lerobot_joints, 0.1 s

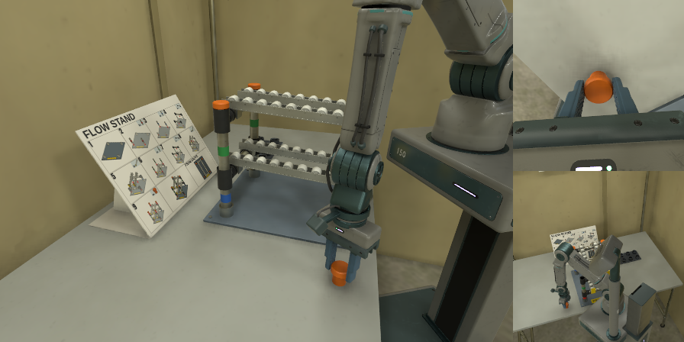R joints -19 50 3 125 -21 6 11, 419 138 787, 0 0 -100, 50 -86 0, 37. Torso joints 590. Base. Camera 680 560 1227, -19 -88 -43, -98 21 0
{"j1.pos": -18.7, "j2.pos": 50.0, "j3.pos": 2.5, "j4.pos": 124.8, "j5.pos": -20.7, "j6.pos": 5.5, "j7.pos": 10.8, "grip.pos": 34, "t1.pos": 590.0, "forward.pos": 0.0, "left.pos": 0.0, "turn_left.pos": 0.0}

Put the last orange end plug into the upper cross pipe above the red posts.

{"j1.pos": -18.3, "j2.pos": 48.3, "j3.pos": 3.1, "j4.pos": 125.5, "j5.pos": -20.6, "j6.pos": 6.6, "j7.pos": 10.6, "grip.pos": 25, "t1.pos": 590.1, "forward.pos": 0.0, "left.pos": 0.0, "turn_left.pos": 0.0}
